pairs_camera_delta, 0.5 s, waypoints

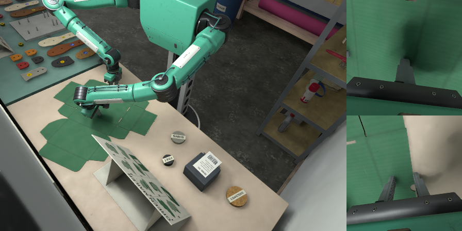R -346 -161 1358, -14 68 72, 37 -64 67, 40. L -394 -11 1224, 4 36 93, -39 86 -32, 0. Base. Camera 987, 11 -64 -76

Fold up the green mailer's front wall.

R: position x=-6 y=+10 z=-10 rotation rx=-1.0 ry=-0.2 rz=+0.2 grip=-1 | L: position x=+3 y=-3 z=+14 rotation rx=+1.1 ry=+0.7 rz=+0.0 | base forward=-1 left=+0 turn_left=+0.0
